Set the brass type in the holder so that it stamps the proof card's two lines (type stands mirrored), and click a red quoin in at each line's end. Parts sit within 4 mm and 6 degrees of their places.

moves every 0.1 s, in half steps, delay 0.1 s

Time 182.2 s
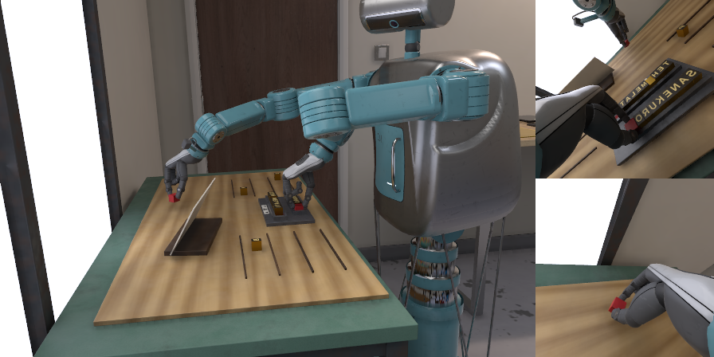C514 R425584571484597480422500562010t515528624i516560626m507545563e508526613 L513586542500600500599500511011t515472625i515439626m507455563e523520475

Lt501493498i501507498
Lt500499500i500501500
Lt500501500i500499500
Lt500501500i500498500
Lt500502500i500498500
Lt500502500i500498500
Lt500507500i500492500m500501503
Lt500510500i500488500m500500504
Rt502513497i501488496 Lt500507500m500501507
Lt500503500m500501507
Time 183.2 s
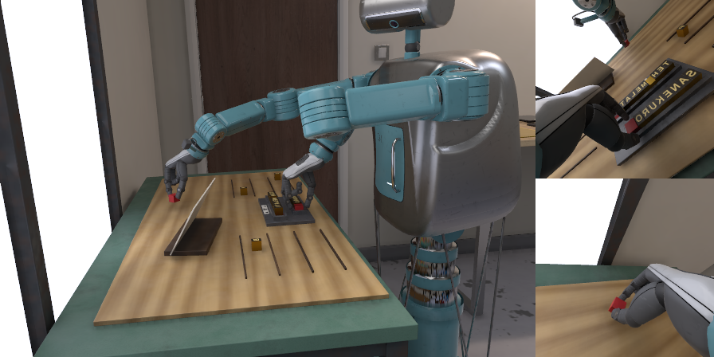C514 R425584571484597480422500562010t515528624i516560626m507545563e508526613 L513586542500600500599500511025t515481625i515427626m507456566e523520475

Lm500500506
Lm500500504
R505496497 L500498500
R515482492500496500500 L500496500
R530472485499490497500 L501488498
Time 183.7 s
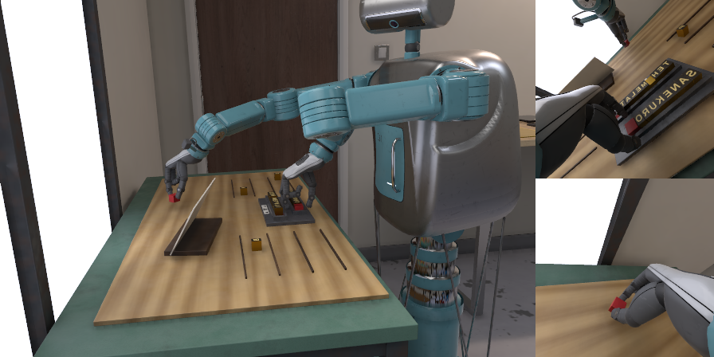C514 R426583571484597480421500562009t516529624i515560626m507545563e508526614 L513586542500600500599500511027t515482625i515424626m507457574e523520475

R551472472497484497500 L499478496
R571480462497478497500 L493470483
R586488454497474495500 L484466459
R594494451498472493500e505492535 L474470433
R597498447496470492500e504492527 L463482408e538472401
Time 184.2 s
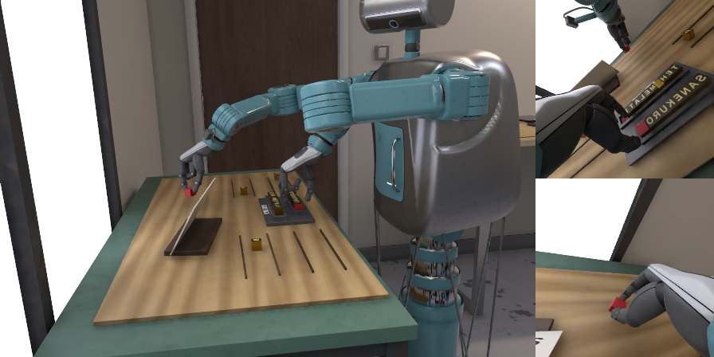C514 R441578563490596476413503549009t516529624i515560626m507545563e509524623 L511580538500600500599500511027t515482625i515424626m507457574e524516470

R598500446496470492500e504496520 L456492391e555478390
R600502446498470493500e503500511 L454496384e567486391
R600502446498470493500e501502503 L454498384e573490400
R597502447498470493500e499502497 L454494384e577492412
R597500447498470493500e497502489 L454488388e575492425
